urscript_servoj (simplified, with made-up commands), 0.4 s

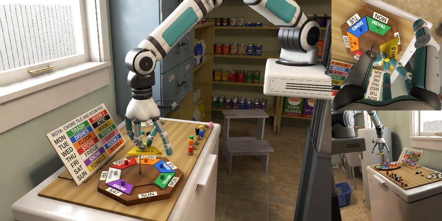R joints -48 53 75 0 52 -7, 496 478 183, 0 -1 -100, 58 81 -1, 8, tips 0 -13 146, 89 -29 145, 7 10 146, -7 9 146, -89 -29 145. Torso joints 861. Base. Camera 162 1226 568, 31 -89 -32, -94 -33 -1
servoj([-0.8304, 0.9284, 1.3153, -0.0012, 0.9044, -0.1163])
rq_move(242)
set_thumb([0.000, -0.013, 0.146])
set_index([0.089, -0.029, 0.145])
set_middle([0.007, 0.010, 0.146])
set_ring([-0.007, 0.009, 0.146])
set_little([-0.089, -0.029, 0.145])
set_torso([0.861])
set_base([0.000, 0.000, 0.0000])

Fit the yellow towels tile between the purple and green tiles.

servoj([-0.8504, 1.1190, 1.2071, -0.0005, 0.8188, -0.3425])
rq_move(255)
set_thumb([0.000, -0.001, 0.140])
set_middle([0.002, 0.003, 0.141])
set_ring([-0.001, 0.002, 0.141])
